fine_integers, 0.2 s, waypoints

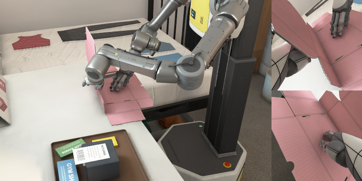R 471 20 786, -12 -14 -98, 84 52 -17, 42, tips 30 104 101, 29 155 104, 5 169 106, -18 153 109. L 670 237 848, 0 1 -100, -14 99 1, 40, tips 30 -104 101, 30 -156 103, 5 -166 110, -19 -157 106. Base. Camera 779 1400 1578, -20 -84 -51, -97 23 1
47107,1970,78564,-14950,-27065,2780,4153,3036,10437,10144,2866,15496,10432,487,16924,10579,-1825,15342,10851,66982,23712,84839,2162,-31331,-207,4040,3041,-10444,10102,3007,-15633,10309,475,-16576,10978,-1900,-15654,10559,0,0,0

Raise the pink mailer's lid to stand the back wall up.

46846,1713,77904,-14759,-26732,3481,2672,3060,10462,10154,2859,15484,10537,595,15025,12461,-1815,15272,10924,65367,22376,85102,1683,-31169,-2439,4010,3052,-10407,10160,3069,-15609,10299,475,-16579,10934,-1904,-15661,10550,-13,4,1
